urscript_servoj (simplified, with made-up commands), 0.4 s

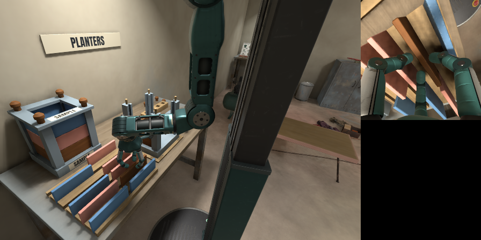R joints -16 -11 94 -40 -87 -84, 313 -7 842, 0 0 -100, -23 97 0, 34, tips 0 -25 152, 22 13 153, -22 13 152. Torso joints 844. Base. Camera 17 504 1398, 16 -85 -50, -97 -22 6
servoj([-0.2757, -0.1889, 1.6491, -0.6962, -1.5157, -1.4678])
rq_move(196)
set_thumb([0.000, -0.025, 0.152])
set_index([0.022, 0.013, 0.153])
set_middle([-0.022, 0.013, 0.152])
set_torso([0.844])
set_base([0.000, 0.000, 0.0000])

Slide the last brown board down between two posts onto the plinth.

servoj([-0.2873, -0.1899, 1.5904, -0.6984, -1.4768, -1.4206])
rq_move(195)
set_base([0.000, 0.000, -0.0003])
